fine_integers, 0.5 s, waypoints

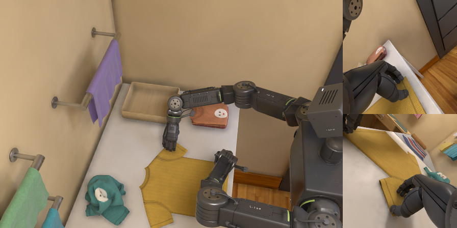R 572 -255 813, 0 0 -100, 0 100 0, 31, tips 13 17 104, 18 61 105, 3 61 105, -10 62 102, -23 63 91. L 333 -185 820, 0 0 -100, 0 100 0, 24, tips 13 -21 104, 18 -57 105, 3 -57 105, -10 -58 102, -23 -60 91. Base. Camera 395 707 2121, 13 -65 -75, -98 -19 0
57221,-25547,81340,36,31412,-42,3087,1277,1730,10436,1755,6080,10507,342,6073,10500,-1041,6181,10230,-2315,6306,9150,33267,-18451,81988,7,31389,-28,2352,1268,-2115,10428,1763,-5728,10495,345,-5726,10533,-1044,-5800,10224,-2307,-5997,9145,0,0,0

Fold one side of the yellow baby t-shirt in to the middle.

57210,-25553,81114,23,31431,-66,3166,1162,1761,10373,1757,6143,10521,343,6182,10606,-1044,6169,10230,-2309,6291,9149,33358,-18458,81765,5,31394,-25,2355,1279,-2091,10506,1760,-5732,10493,343,-5773,10536,-1046,-5797,10227,-2282,-6009,9157,1,2,4
